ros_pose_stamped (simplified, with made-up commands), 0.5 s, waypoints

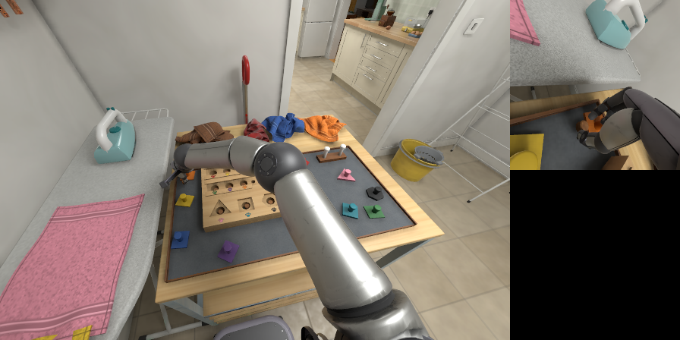R 616 144 883, 3 1 -100, 87 50 3, 12, tips 12 22 104, 13 56 105, 5 37 62, -8 34 55. Base. Head -12 47. Camera 129 -18 1401, 67 -15 -73, -21 -98 0
pose: {position: {x: 0.6163, y: 0.1445, z: 0.8829}, orientation: {x: 0.500, y: 0.866, z: 0.013, w: 0.008}}
gripper: {position: 0.0115}
thumb: {thumb_x: 0.0125, thumb_y: 0.0222, thumb_z: 0.1040}
index: {index_x: 0.0127, index_y: 0.0561, index_z: 0.1051}
middle: {middle_x: 0.0054, middle_y: 0.0365, middle_z: 0.0622}
ring: {ring_x: -0.0081, ring_y: 0.0337, ring_z: 0.0552}
base: {forward: 0.0000, left: 0.0000, turn_left: 0.000}
head: {pan: -0.216, tilt: 0.816}

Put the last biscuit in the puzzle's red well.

pose: {position: {x: 0.6172, y: 0.1441, z: 0.8796}, orientation: {x: 0.500, y: 0.866, z: 0.013, w: 0.008}}
gripper: {position: 0.0023}
thumb: {thumb_x: 0.0126, thumb_y: 0.0280, thumb_z: 0.1041}
index: {index_x: 0.0139, index_y: 0.0480, index_z: 0.1052}
middle: {middle_x: 0.0053, middle_y: 0.0367, middle_z: 0.0621}
ring: {ring_x: -0.0081, ring_y: 0.0337, ring_z: 0.0553}
base: {forward: 0.0000, left: -0.0002, turn_left: 0.000}
